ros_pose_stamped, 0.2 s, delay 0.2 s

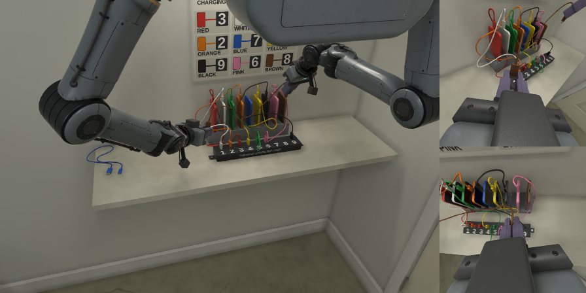R 453 -204 1015, 56 11 -82, 19 -98 0, 6. L 384 115 932, 66 -67 -35, -71 -70 0, 15. Base. Camera -553 337 1514, 80 -23 -56, -27 -96 1
right_pose: {position: {x: 0.4534, y: -0.2045, z: 1.0153}, orientation: {x: -0.950, y: -0.094, z: -0.298, w: 0.029}}
right_gripper: {position: 0.0064}
left_pose: {position: {x: 0.3842, y: 0.1152, z: 0.9321}, orientation: {x: 0.760, y: -0.317, z: 0.524, w: 0.220}}
left_gripper: {position: 0.0151}
base: {forward: 0.0000, left: 0.0000, turn_left: 0.000}

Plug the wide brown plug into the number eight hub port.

right_pose: {position: {x: 0.5328, y: -0.2300, z: 1.0069}, orientation: {x: -0.964, y: -0.008, z: -0.265, w: 0.003}}
right_gripper: {position: 0.0000}
left_pose: {position: {x: 0.3961, y: 0.0419, z: 0.9557}, orientation: {x: 0.675, y: -0.280, z: 0.630, w: 0.264}}
left_gripper: {position: 0.0000}
base: {forward: 0.0000, left: 0.0001, turn_left: 0.000}
